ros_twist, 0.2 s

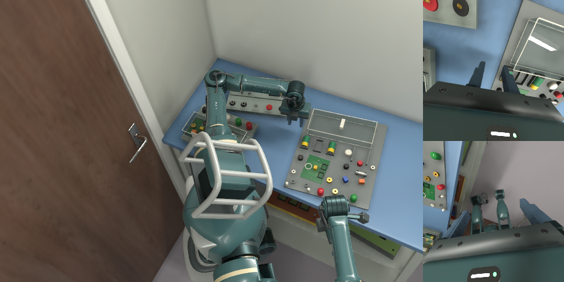R 334 -113 1103, 0 0 -100, 0 -100 0, 110. L 369 431 928, 0 -1 -100, 88 -47 1, 37. Base. Camera 93 -585 2477, -4 55 -84, 98 -15 -15

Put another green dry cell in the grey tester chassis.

right_twist: {linear: {x: 0.000, y: 0.000, z: 0.000}, angular: {x: 0.00, y: 0.00, z: 0.00}}
right_gripper: {position: 0.110}
left_twist: {linear: {x: 0.071, y: -0.184, z: -0.010}, angular: {x: 0.03, y: 0.02, z: -0.07}}
left_gripper: {position: 0.037}
cmd_vel: {linear: {x: 0.000, y: 0.000}, angular: {z: 0.00}}
